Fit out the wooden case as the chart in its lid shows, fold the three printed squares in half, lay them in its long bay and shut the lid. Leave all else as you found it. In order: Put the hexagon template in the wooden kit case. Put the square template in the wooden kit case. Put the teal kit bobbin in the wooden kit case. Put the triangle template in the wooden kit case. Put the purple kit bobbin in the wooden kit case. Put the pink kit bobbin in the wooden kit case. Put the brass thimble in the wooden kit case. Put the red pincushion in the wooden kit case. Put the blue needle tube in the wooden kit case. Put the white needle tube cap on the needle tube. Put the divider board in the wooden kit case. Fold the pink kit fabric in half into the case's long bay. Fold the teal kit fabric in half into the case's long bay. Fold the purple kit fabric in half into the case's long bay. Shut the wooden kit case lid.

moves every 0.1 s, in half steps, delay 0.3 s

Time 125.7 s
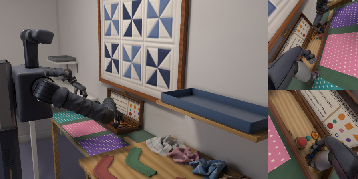C514 R468672679500600500547500588019t516529625i524563625m506564626r490543559l479539553e462618577 L398637725500600500402500522029t514475625i524431625m507431625r490460566l479461560e297581721

R500490500r500500502l500500502e506490501
R500474500e510482500
R498456491t499497500i500504500m500503500l500500502
R494440480r500499501
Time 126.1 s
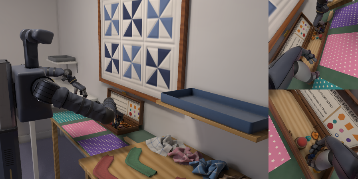C514 R468672679500600500547500588020t516529625i524563625m506564625r490541564l478539557e462618577 L398637725500600500402500522029t514475625i524431625m507431625r490460566l479461560e297581721

R491444464
R491460443l501500501
R493480429500498502500
R498494424500496502500
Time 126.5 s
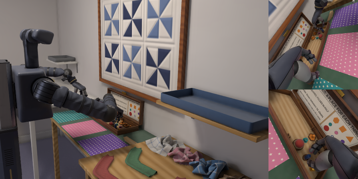C514 R468663677500600500547500588024t515527625i524566625m506566625r490541566l478539559e465614575 L398637725500600500402500522029t514475625i524431625m507431625r490460566l479461560e297581721

R501500423500494502500
R501500423500494500500e509490422
R501502423498496500500
R503502423498496502500
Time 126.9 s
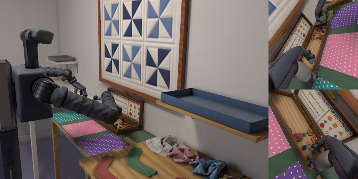C514 R466657663500600500546500589026t515527625i524567625m506567625r490540566l479539560e468613561 L398637724500600500402500522029t514475625i524431625m507431625r490460566l479461560e297581721

R503502423500494502500
R503502423500494500500
R501502423500494500500
R501500423
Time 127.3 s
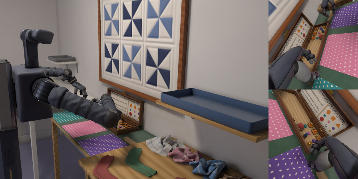C514 R466657648500600500543500590026t515527625i524567625m506567625r490540566l479539560e469611544 L398637725500600500402500522029t514475625i524431625m507431625r490460566l479461560e297581721

R501502423498496502500
R503502423500494502500
R503502423500494500500
R503500423500496500500
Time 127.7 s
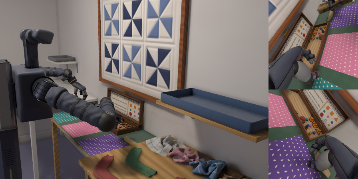C514 R466657631500600501539499592026t515527625i524567625m506567625r490540566l479539560e466608526 L398637724500600500402500522029t514475625i524431625m507431625r490460566l479461560e297581721

R500500425500496500500
R500502425500494502500
R502506425
R502516425498496500500
